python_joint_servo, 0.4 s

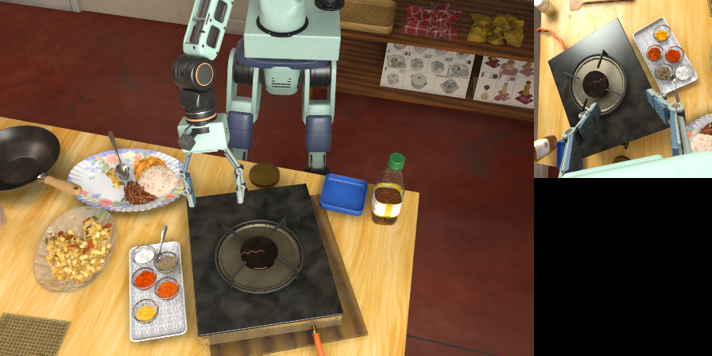R joints 14 39 -3 92 28 34 -40, 643 -117 191, 34 14 -93, 6 -99 -12, 95. Torso joints 386. Camera 1434 51 1113, -68 -5 -73, -7 100 0
arm.servo_j([0.251, 0.687, -0.057, 1.607, 0.486, 0.599, -0.695])
arm.gripper.move(0.095)
torso.move(0.386)

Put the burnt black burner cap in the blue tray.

arm.servo_j([0.027, 0.830, -0.137, 1.326, 0.359, 0.761, -0.631])
arm.gripper.move(0.100)
